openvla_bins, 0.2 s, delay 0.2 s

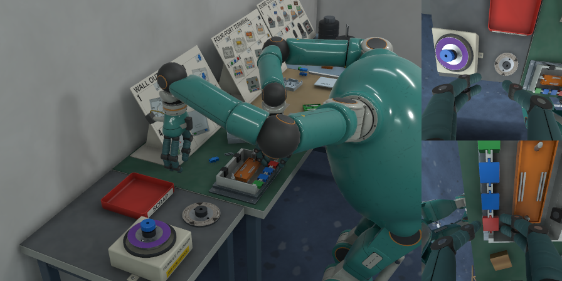R 196 67 1696, 4 86 51, -90 -19 40, 33, tips 0 -28 146, 12 22 146, -12 23 147. L -79 54 1387, 5 87 50, 42 -47 78, 36, tips 0 27 146, 12 -26 147, -12 -26 147. Base. Camera 955, -5 -87 -50

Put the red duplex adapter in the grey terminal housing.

127 120 123 128 128 128 73 128 128 128 128 129 128 128 128 128 128 128 128 128 128 128 73 128 128 128 128 128 128 128 128 128 128 128 128
